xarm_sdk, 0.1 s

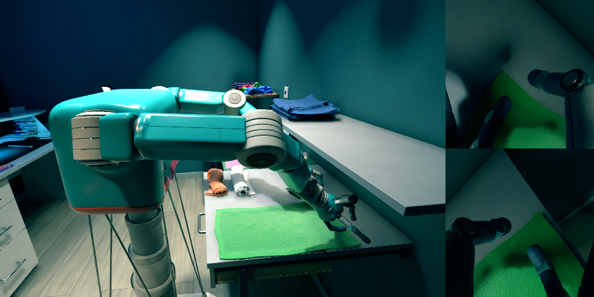R 675 -138 826, 75 1 -67, -66 -10 -74, 27, tips 0 -20 123, 96 0 109, 0 20 123, -96 0 109. L 675 88 826, 75 1 -66, 66 -8 74, 27, tips 0 20 123, 95 0 110, 0 -20 123, -96 0 109. Base. Camera 274 -727 1298, 3 94 -33, 100 -5 -3
right.set_servo_cartesian([675.0, -137.7, 825.7, -131.9, -3.7, -86.0])
right.set_gripper_position(182)
right.move_thumb(0.0, -20.2, 123.1)
right.move_index(95.8, 0.0, 109.0)
right.move_middle(0.0, 20.2, 123.0)
right.move_ring(-96.3, 0.0, 108.5)
left.set_servo_cartesian([675.1, 87.6, 826.3, 131.7, -3.6, 87.4])
left.set_gripper_position(181)
left.move_thumb(0.0, 19.8, 122.8)
left.move_index(95.2, 0.0, 109.5)
left.move_middle(0.0, -20.4, 123.1)
left.move_ring(-96.1, 0.0, 108.6)
base.move(0.0, 0.0, 0.0)

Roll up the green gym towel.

right.set_servo_cartesian([627.0, -148.6, 839.1, -135.1, -3.2, -86.6])
right.set_gripper_position(180)
right.move_thumb(0.0, -19.9, 123.2)
right.move_index(96.1, 0.0, 108.8)
right.move_middle(0.0, 19.8, 123.1)
right.move_ring(-95.7, 0.0, 108.9)
left.set_servo_cartesian([630.4, 77.1, 839.6, 135.0, -3.2, 86.3])
left.set_gripper_position(180)
left.move_thumb(0.0, 20.7, 123.4)
left.move_index(96.0, 0.0, 109.0)
left.move_middle(0.0, -21.0, 122.9)
left.move_ring(-96.2, 0.0, 108.5)
base.move(0.3, 0.0, 0.0)
